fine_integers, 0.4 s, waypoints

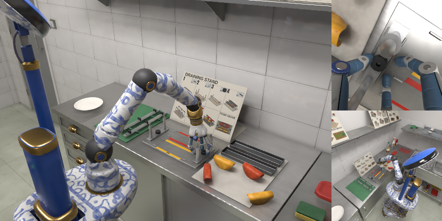R 517 -179 933, 0 -19 -98, -1 98 -19, 42, tips 0 -36 149, 22 13 146, -23 12 146. Base. Camera -476 -898 1816, 64 61 -47, 67 -74 -4
51734,-17886,93329,-141,31230,-3044,4248,0,-3614,14873,2208,1335,14583,-2259,1241,14628,0,0,0

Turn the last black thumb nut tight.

50876,-21275,94020,-78,31277,-2915,3628,0,-2460,14608,2201,1269,14600,-2307,1306,14620,-36,38,18
